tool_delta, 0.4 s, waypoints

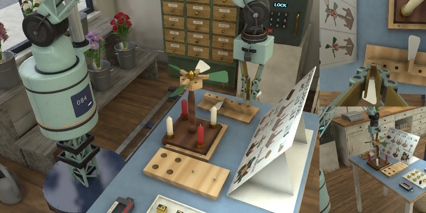R 297 734 1070, 2 100 -1, -82 2 57, 11. Camera 1666, -4 58 81, 100 7 0

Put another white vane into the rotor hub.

R562488419498500549489
